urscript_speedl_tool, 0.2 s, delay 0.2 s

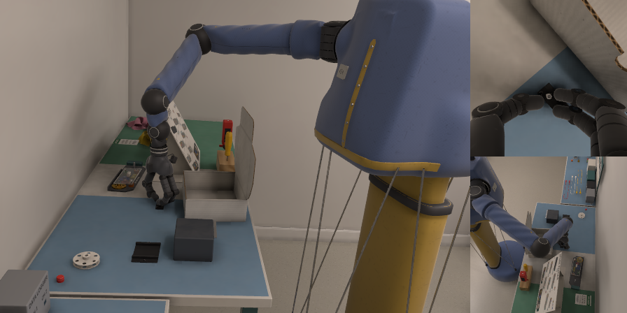R -218 654 1380, 3 100 -1, 77 -3 -63, 14, tips 0 -19 159, 15 18 160, -15 18 160. Camera 666, 3 32 95, 100 -8 0

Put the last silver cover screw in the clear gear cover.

speedl(in_tool([0.000, 0.000, 0.000, 0.00, 0.00, 0.00]), a=5)
rq_move(248)
set_thumb([0.000, 0.012, 0.000])
set_index([0.000, -0.013, 0.000])
set_middle([0.000, -0.012, 0.000])
